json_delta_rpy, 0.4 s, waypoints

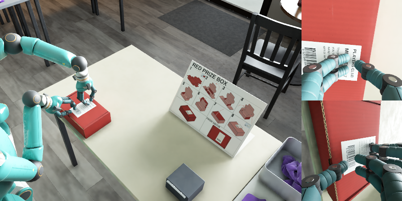R 436 -6 909, 65 0 -76, 76 0 65, 10, tips 0 -14 145, 12 13 147, -12 13 146. L 542 -2 892, 2 -4 -100, 100 2 2, 8, tips 0 13 146, 12 -12 147, -12 -12 146. Base. Camera 67 -922 1913, 50 49 -72, 71 -70 2

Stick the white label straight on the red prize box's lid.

{"right": {"position": {"x": -29.7, "y": -26.6, "z": -6.5}, "thumb": {"thumb_x": 0.0, "thumb_y": 0.7, "thumb_z": 0.7}, "index": {"index_x": 0.0, "index_y": 0.1, "index_z": 0.0}, "middle": {"middle_x": 0.0, "middle_y": 0.1, "middle_z": 0.0}}, "left": {"position": {"x": 0.3, "y": 0.6, "z": -6.4}, "rotation": {"roll": -0.1, "pitch": 0.2, "yaw": 0.0}, "grip": 0.10, "thumb": {"thumb_x": 0.0, "thumb_y": 3.0, "thumb_z": 1.0}, "index": {"index_x": 0.0, "index_y": -2.0, "index_z": 1.0}, "middle": {"middle_x": 0.0, "middle_y": 0.1, "middle_z": 0.0}}, "base": {"forward": -0.1, "left": 0.0, "turn_left": 0.0}}
